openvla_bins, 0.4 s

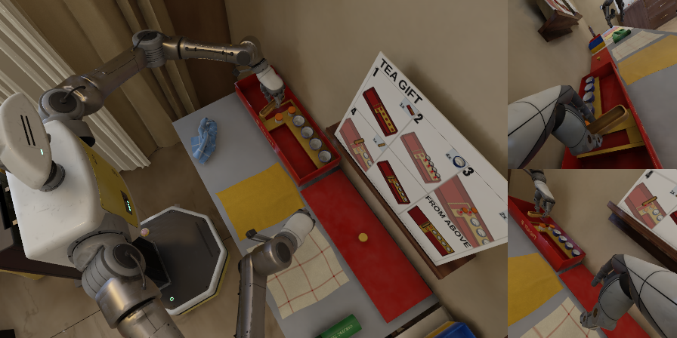R 137 176 990, 17 26 95, 63 -77 10, 35, tips 13 16 134, 16 86 136, 7 47 80, -11 43 71. L 78 -263 1266, 14 46 87, -71 -57 42, 13, tips 15 -30 134, 17 -69 135, 7 -48 67, -12 -47 60. Base. Camera 1169, -6 -39 -92

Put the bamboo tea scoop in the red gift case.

128 128 128 128 128 128 85 128 128 128 128 128 128 128 128 128 128 128 128 144 122 136 132 147 171 0 128 128 128 128 128 128 128 128 128 128 128 128 128 128 128
